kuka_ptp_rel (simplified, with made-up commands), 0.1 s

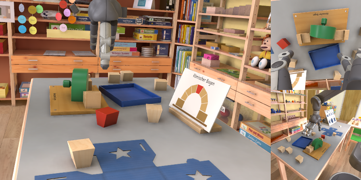R joints 10 15 23 109 -25 67 -90, 535 86 892, 0 0 -100, 4 100 0, 143, tips 0 -85 177, 30 124 157, 0 81 179, -30 124 157. Torso joints 598. Base. Camera 455 -793 1041, 20 94 -28, 98 -19 7

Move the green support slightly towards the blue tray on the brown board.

PTP_REL {A1 -0.49, A2 -0.75, A3 -0.43, A4 0.44, A5 0.38, A6 0.17, A7 3.75}
GRIP(126.7)
SET_thumb({thumb_x 0.0, thumb_y 3.1, thumb_z 0.2})
SET_middle({middle_x 0.0, middle_y -4.5, middle_z 0.1})
